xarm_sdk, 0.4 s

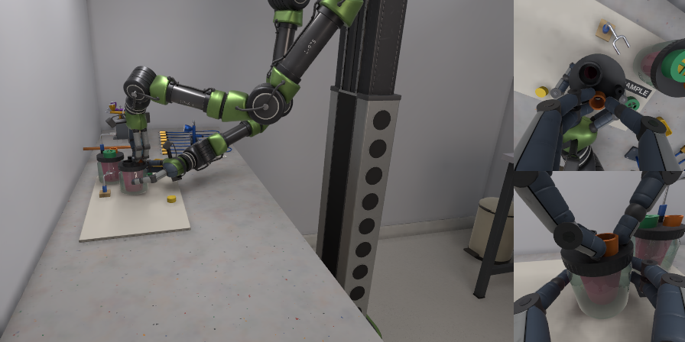R 625 -20 905, 98 5 -18, 5 -100 0, 77, tips 0 -46 145, 12 48 146, -12 48 146. L 614 -33 964, 0 0 -100, 34 -94 0, 12, tips 0 15 143, 12 -14 146, -12 -14 146. Base. Camera 583 1108 1312, -28 -90 -33, -96 28 3
right.set_servo_cartesian([625.0, -20.2, 904.9, -179.6, -79.9, 2.4])
right.set_gripper_position(520)
right.move_thumb(0.0, -46.5, 145.3)
right.move_index(11.5, 47.8, 146.2)
right.move_middle(-11.5, 47.7, 146.0)
left.set_servo_cartesian([613.9, -32.9, 963.8, -179.8, 0.1, 19.7])
left.set_gripper_position(81)
left.move_thumb(0.0, 14.9, 143.5)
left.move_index(11.5, -14.2, 145.8)
left.move_middle(-11.5, -14.1, 145.8)
base.move(0.0, 0.0, 0.0)

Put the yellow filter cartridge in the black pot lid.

right.set_servo_cartesian([624.4, -21.1, 903.4, -179.9, -79.8, 2.6])
right.set_gripper_position(421)
right.move_thumb(0.0, -22.5, 142.3)
right.move_index(11.5, 28.3, 144.7)
right.move_middle(-11.5, 28.2, 144.6)
left.set_servo_cartesian([614.0, -31.4, 975.7, -179.9, 0.1, 19.7])
left.set_gripper_position(136)
left.move_thumb(0.0, 19.5, 144.4)
left.move_index(11.5, -19.3, 146.3)
left.move_middle(-11.5, -19.2, 146.3)
base.move(0.1, 0.0, 0.0)
